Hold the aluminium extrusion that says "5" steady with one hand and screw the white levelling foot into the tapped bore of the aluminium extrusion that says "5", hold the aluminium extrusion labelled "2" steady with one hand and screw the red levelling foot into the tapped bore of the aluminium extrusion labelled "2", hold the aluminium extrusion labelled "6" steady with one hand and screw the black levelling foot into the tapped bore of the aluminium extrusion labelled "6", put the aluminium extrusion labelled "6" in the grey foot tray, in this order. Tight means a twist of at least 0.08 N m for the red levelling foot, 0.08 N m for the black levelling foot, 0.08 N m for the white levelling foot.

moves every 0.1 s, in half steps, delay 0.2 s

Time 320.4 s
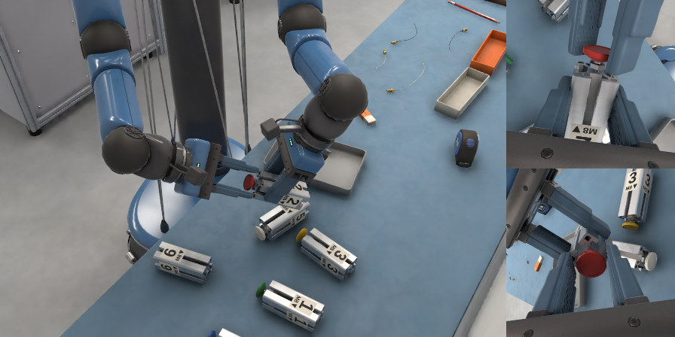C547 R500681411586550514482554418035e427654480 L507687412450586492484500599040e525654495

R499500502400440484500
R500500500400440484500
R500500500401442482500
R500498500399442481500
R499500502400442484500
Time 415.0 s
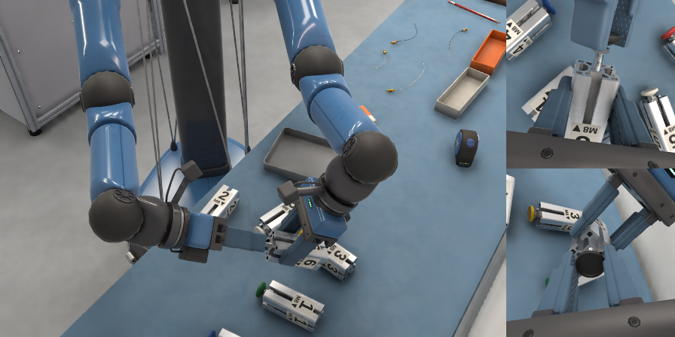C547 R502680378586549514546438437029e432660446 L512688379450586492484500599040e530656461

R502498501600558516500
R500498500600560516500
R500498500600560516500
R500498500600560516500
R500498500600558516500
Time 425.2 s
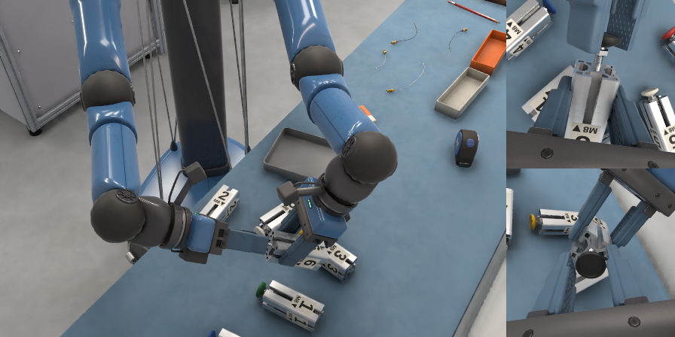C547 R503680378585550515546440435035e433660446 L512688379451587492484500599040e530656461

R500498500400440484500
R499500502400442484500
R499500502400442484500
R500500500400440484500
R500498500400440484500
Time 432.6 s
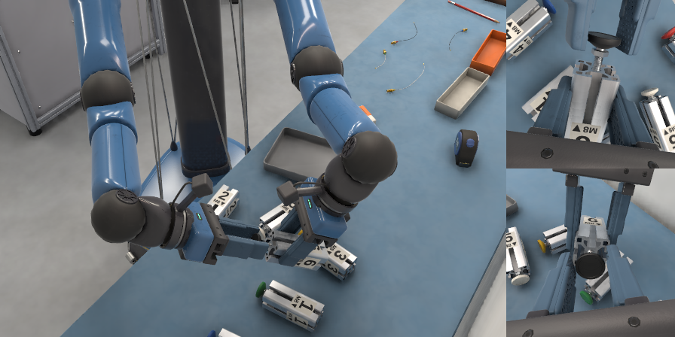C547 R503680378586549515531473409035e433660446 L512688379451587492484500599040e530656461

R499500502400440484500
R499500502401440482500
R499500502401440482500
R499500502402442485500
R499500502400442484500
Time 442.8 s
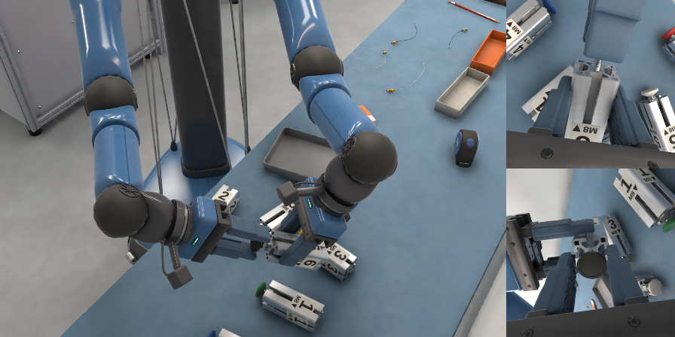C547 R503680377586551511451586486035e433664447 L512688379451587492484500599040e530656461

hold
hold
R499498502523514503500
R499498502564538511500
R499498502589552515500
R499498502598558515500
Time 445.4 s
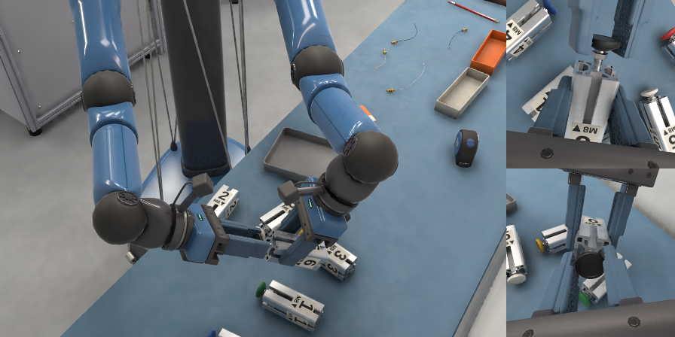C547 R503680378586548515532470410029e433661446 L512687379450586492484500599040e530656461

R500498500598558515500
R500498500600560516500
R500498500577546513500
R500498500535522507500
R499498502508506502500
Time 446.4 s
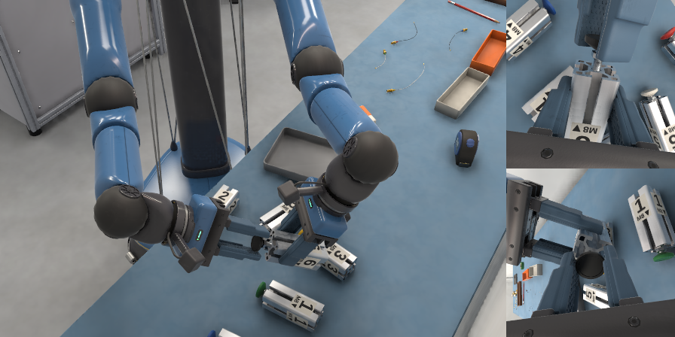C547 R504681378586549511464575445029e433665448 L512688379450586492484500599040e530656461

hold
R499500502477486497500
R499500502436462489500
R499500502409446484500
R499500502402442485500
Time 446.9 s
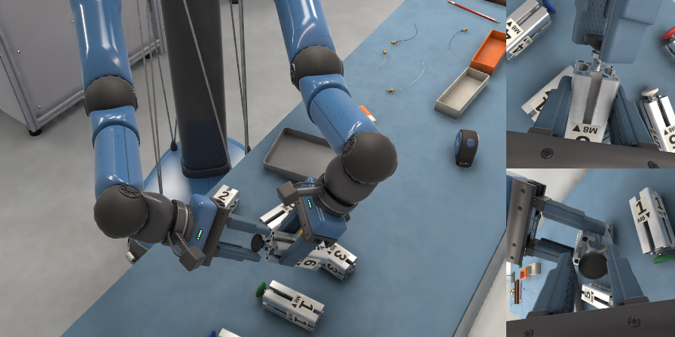C547 R504680378586549511467571438035e433664447 L512688379451587492484499599040e530656461

R501500503402440485500
R501498503400440484500
R501498503400440484500
R498500504400440484500
R498500504400440484500
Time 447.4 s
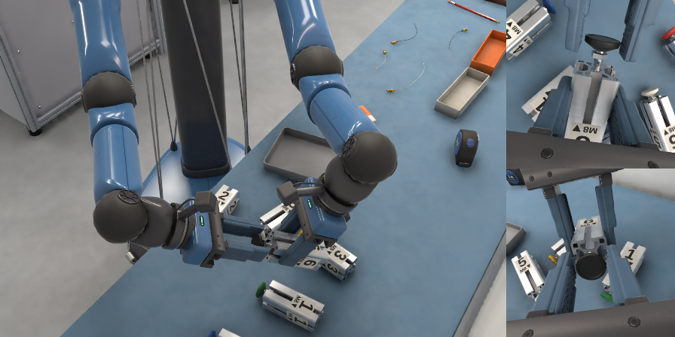C547 R504680378586548514521492403035e433661446 L512688379451587492484500599040e530656461

R499500502400440484500
R499498502402440485500
R499500502402440485500
R499500502400440484500
R499500502400440484500
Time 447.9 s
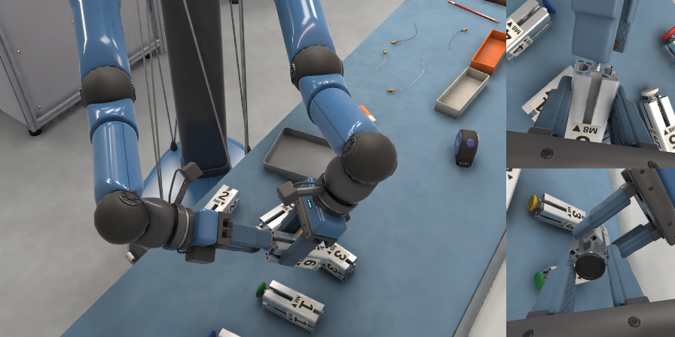C547 R503681378585550517553419474035e434657446 L512688379451587492484500599040e530656461

R500500500400440484500
R500498500400440484500
R499500502401440482500
R499500502403440483500
R498500499400442484500
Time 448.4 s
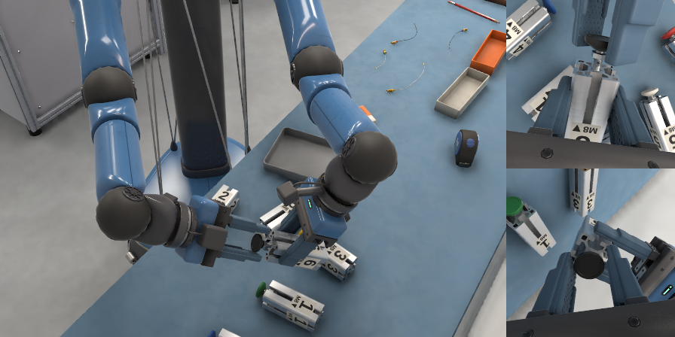C547 R503681378583553515525439575035e434658446 L512688379451587492484500599040e530656461

R500498500400442484500
R500500500400440484500
R500498500400440484500
R500498500400440484500
R500498500400440484500
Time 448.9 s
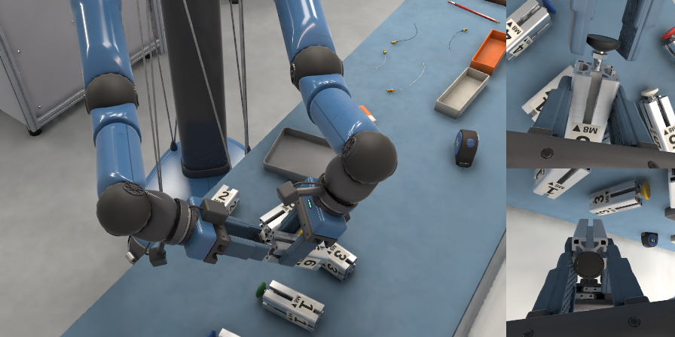C547 R503681378583554512474518595035e434662447 L512688379451587492484500599040e530656461

R500498500401440482500
R499498502403440483500
R499498502423456487500
R502498501463480494500
hold
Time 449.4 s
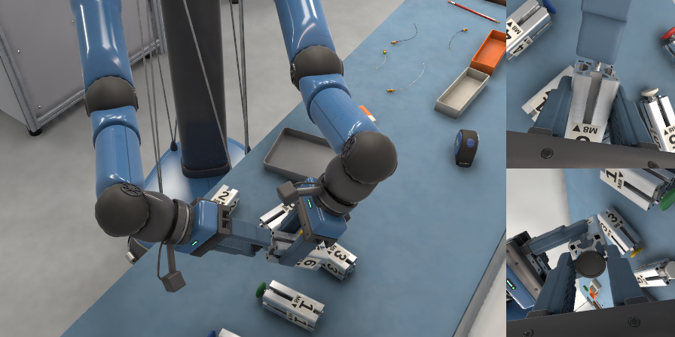C547 R503681378585551511448585504035e433664448 L512688379451587492484500599040e530656461

hold
hold
R499498502500500500491
hold
hold
hold
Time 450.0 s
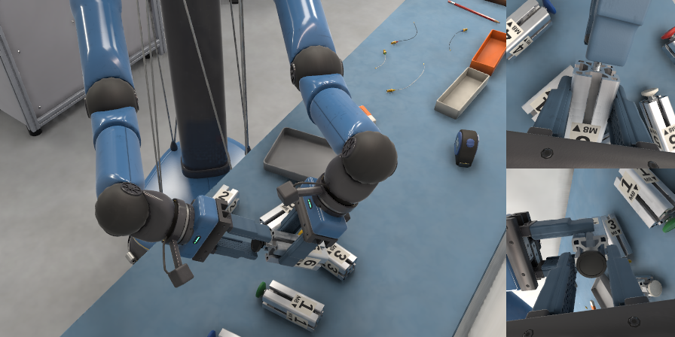C547 R504681378586551510451586485035e433665448 L512688379451587492484500599040e530656461

hold
hold
R500498500523514503500
R499500502564536511500
R499500502592552514500
R499500502598558515500
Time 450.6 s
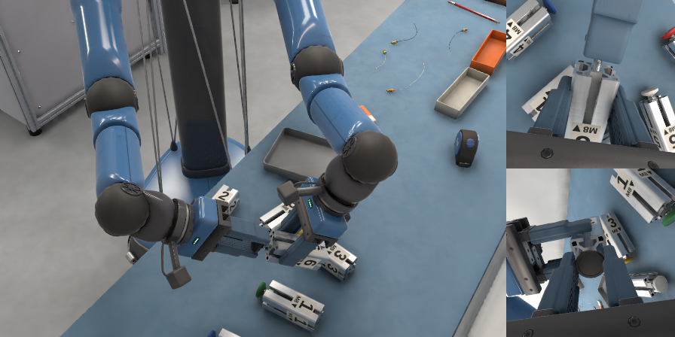C547 R503681378585551511448586502029e433665448 L512688379451587492484500599040e530656461

R499500502599560518500
R499498502600558516500
R501498503600558516500
R499498502600558516500
R501500503600558516500
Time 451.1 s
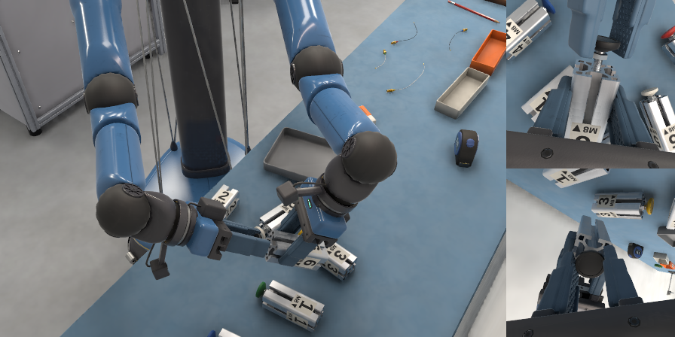C547 R503681378584553513462540584029e434662447 L512688379451587493484500599040e530656461

R500500504600560516500
R498498504599558518500
R501498503600558516500
R501498503600558516500
R500498504600558516500
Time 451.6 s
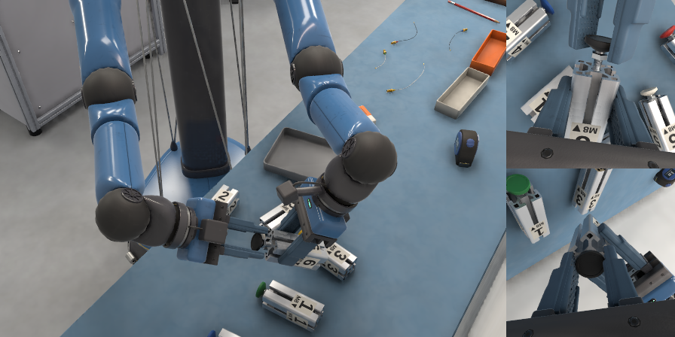C547 R503681378584552516516448584029e434658446 L512688380450587493485499599040e530656461

R501498503600558516500
R501498503600558516500
R501498503600558516500
R501498503600556516500
R501496503600558516500
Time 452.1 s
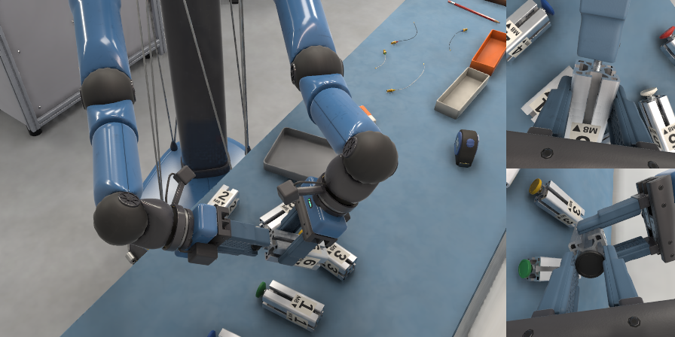C547 R504681378586549516551417478029e433658446 L512688380450586493485500599040e530656461

R501496503600558516500
R503496504600558516500
R501496503600558516500
R502496501600558516500
R502498501600558516500
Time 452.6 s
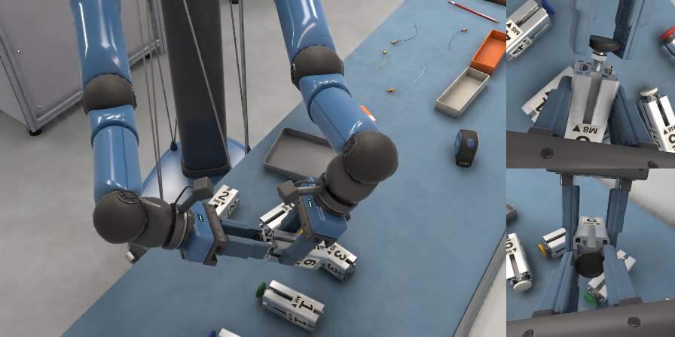C547 R504681378587547514527477406029e433663447 L512687379450586493485500599040e530656461

R502498501600558516500
R502498501598558515500
R502498501575546512500
R501498503536522505500
hold
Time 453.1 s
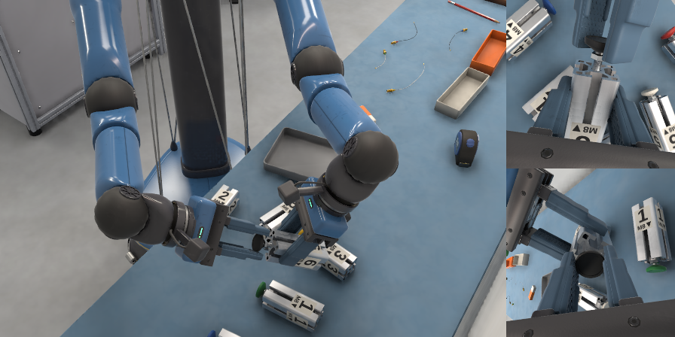C547 R504681378586549511469570435029e433665448 L512687379450586492484500599040e530656461

hold
R500498500500500500506
hold
hold
hold
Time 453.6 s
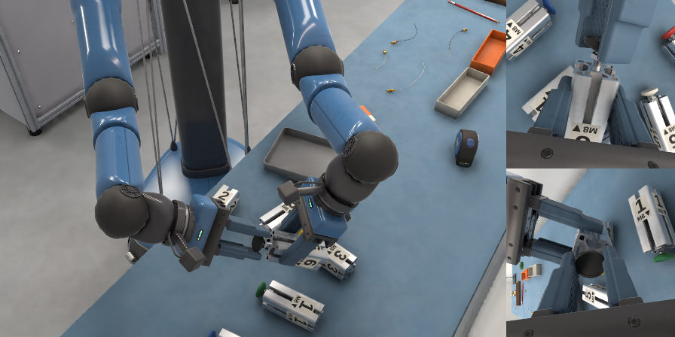C547 R504681378586549511464575444029e433665448 L512688379450586492484500599040e530656461

hold
hold
R499498502492496498500
R499498502456474493500
R499498502421452488500
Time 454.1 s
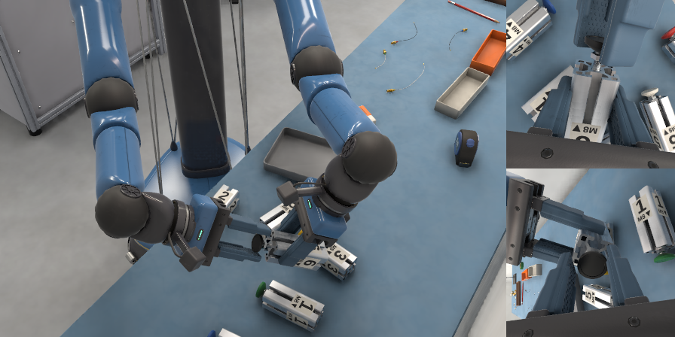C547 R504681378586549511464575444035e433665448 L512688379451587492484500599040e530656461

R499498502404442486500
R499498502400442484500
R499498502400440484500
R499500502400440484500
R501498503400440484500
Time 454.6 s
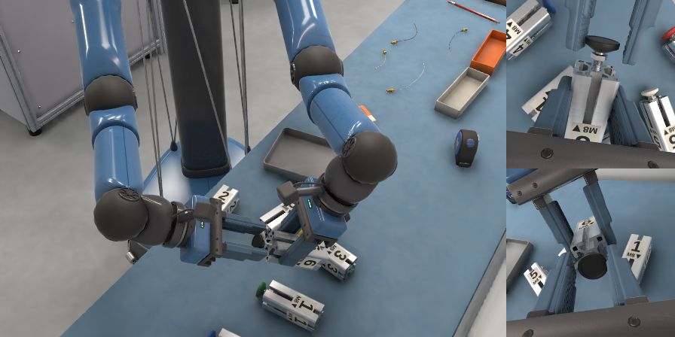C547 R504680378587548513504519402035e433664447 L512688379451587492484500599040e530656461

R499500502400440484500
R499500502400440484500
R499500502400440484500
R499498502400440484500
R499500502400442484500
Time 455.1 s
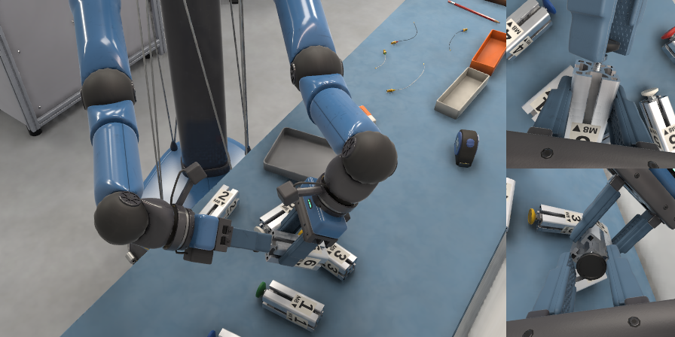C547 R504681378585549517551427454035e433659446 L512688379451587492484500599040e530656461

R499500502400442484500
R499500502400440484500
R500498500400440484500
R500498500400440484500
R497500501402440485500
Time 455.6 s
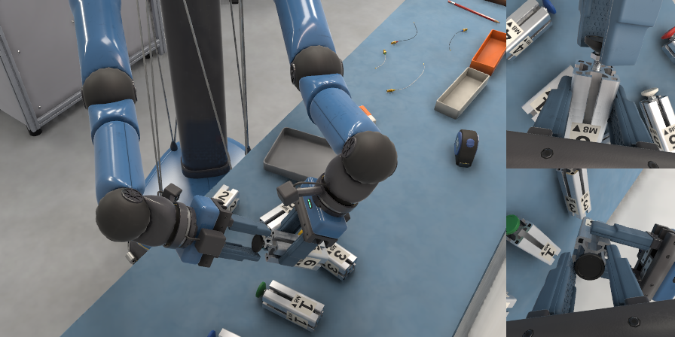C547 R504681378584552516534427560035e434658446 L512688379451587492484500599040e530656461

R497500501402442485500
R500498500400442484500
R500498500400440484500
R500498500400440484500
R500498500400440484500
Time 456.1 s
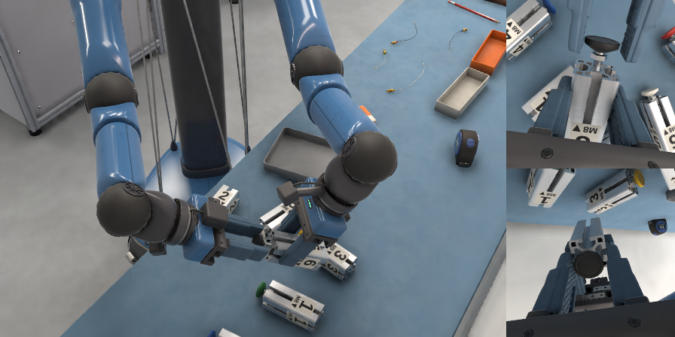C547 R503681378583554513484500599035e434661447 L512688379451587492484500599040e530656461

R500500500400442484500
R500498500401442482500
R500498500401440482500
R500496500406444485500
R500498500441466492500
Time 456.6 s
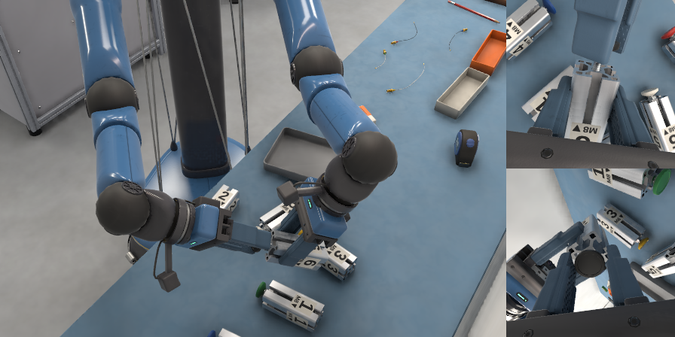C547 R503681378585552510448581525035e433665448 L512688379451587492484500599040e530656461

hold
hold
hold
R499498502500500500492
hold
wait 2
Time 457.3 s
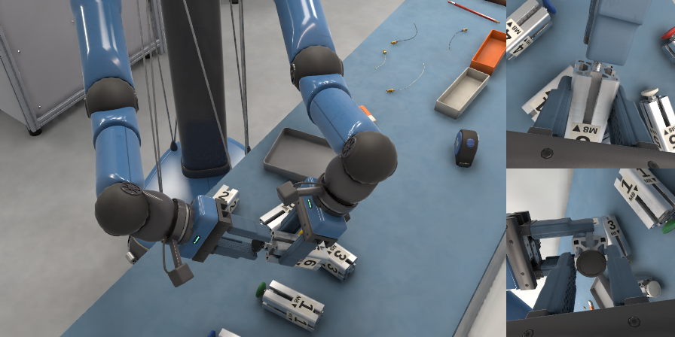C547 R503681378586551510451586484035e433665448 L512688379451587492484500599040e530656461

hold
hold
R502498501523514503500
R501500503563538508500
R501500503590552513500
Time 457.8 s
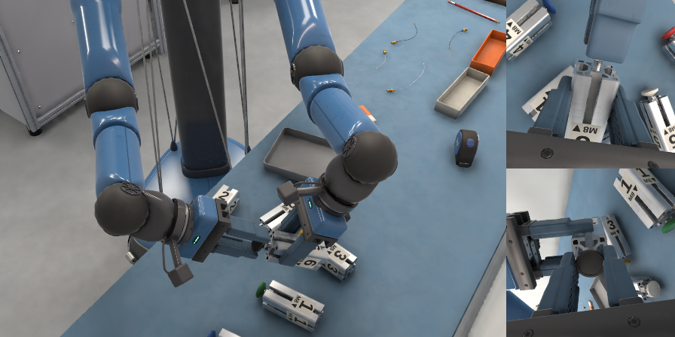C547 R503681378585551510450586487029e433665448 L512688379451587492484500599040e530656461

R499500502600556516500
R499498502602558517500
R501500503599560518500
R501500503599558518500
R501498503600558516500
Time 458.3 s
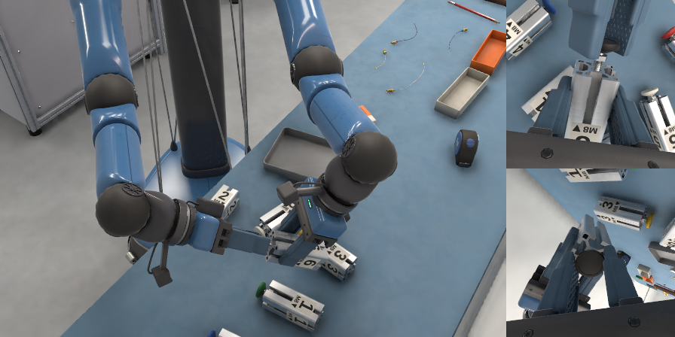C547 R503681378584553512455556569029e434662447 L512688379451587492484500599040e530656461

R500498504600560516500
R500500504600560516500
R501498503600558516500
R501498503600558516500
R501498503600558516500
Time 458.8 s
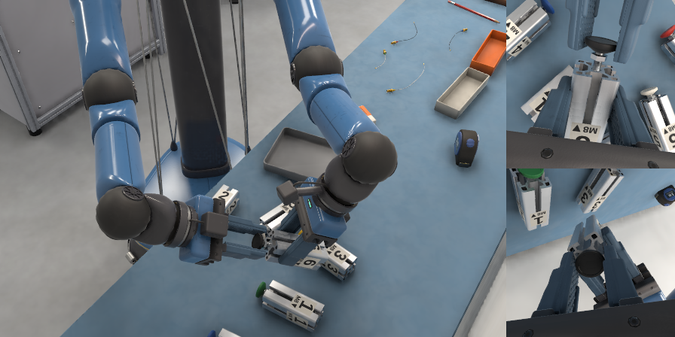C547 R503681378584553515510457590029e434659446 L512688380451587493485500599040e530656461

R501498503600558516500
R501498503600558516500
R501498503600558516500
R503498504600558516500
R503496504600558516500
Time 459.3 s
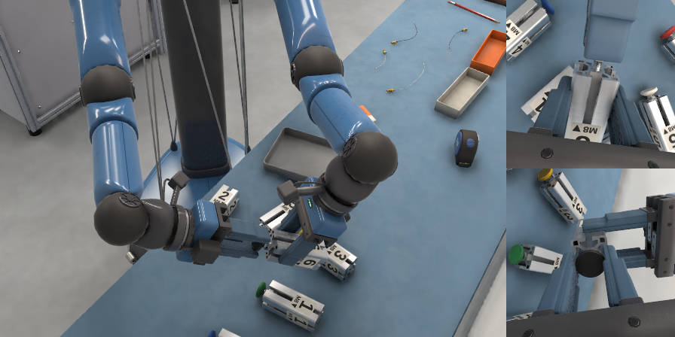C547 R503681378585549517550413501029e434656445 L512688380450586493485500599040e530656461

R503496504600558516500
R501498503600558516500
R501498503600558516500
R502498501600558516500
R502496501600558516500
